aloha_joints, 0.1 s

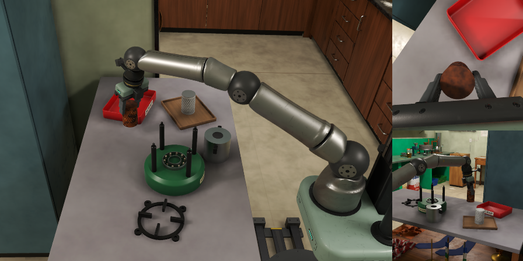R joints 23 59 -4 36 -2 73 23, 722 -326 925, 16 -18 -97, -73 -68 0, 54. Torso joints 418. Base. Camera 577 874 1753, -7 -79 -61, -100 5 5
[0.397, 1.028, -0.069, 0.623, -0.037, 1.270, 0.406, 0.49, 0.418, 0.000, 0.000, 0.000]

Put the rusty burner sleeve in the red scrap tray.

[0.396, 1.023, -0.069, 0.630, -0.037, 1.267, 0.406, 0.37, 0.418, 0.000, -0.053, -0.002]
